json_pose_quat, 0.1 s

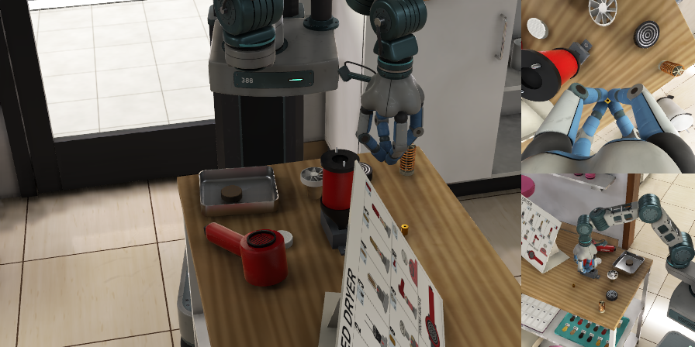R 581 253 142, 0 0 -100, -21 98 0, 6, tips 0 -13 156, 12 0 156, 0 12 157, -13 0 157. Base. Camera 1844 55 901, -84 -2 -53, -1 100 -3
{"arm": {"position": [0.581, 0.253, 0.142], "rotation": [0.001, -0.105, 0.995, 0.000], "gripper": 0.006, "thumb": [0.000, -0.013, 0.156], "index": [0.012, 0.000, 0.156], "middle": [0.000, 0.012, 0.157], "ring": [-0.013, 0.000, 0.157]}, "base": [0.000, 0.000, 0.000]}

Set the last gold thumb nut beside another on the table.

{"arm": {"position": [0.573, 0.261, 0.092], "rotation": [0.000, 0.126, 0.992, 0.000], "gripper": 0.000, "thumb": [0.000, 0.003, 0.147], "index": [-0.015, 0.000, 0.138], "middle": [-0.001, -0.015, 0.138], "ring": [0.015, 0.000, 0.138]}, "base": [0.000, 0.000, -0.001]}
